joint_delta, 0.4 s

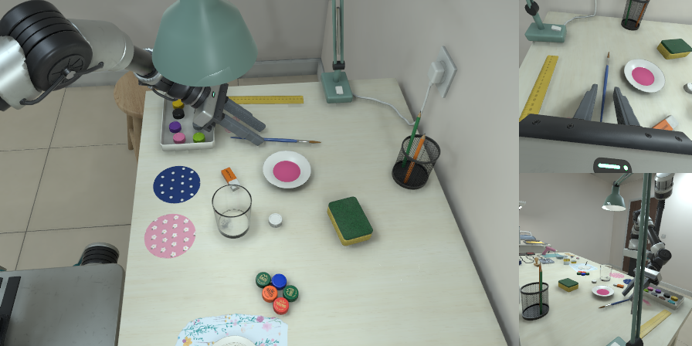R joints -32 67 25 78 78 -56 126, 623 391 26, 76 -14 -64, -18 -98 0, 36. Torso joints 144. Camera 561 -365 824, 5 62 -78, 100 -8 0

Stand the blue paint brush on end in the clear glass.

R498512497492494504506500
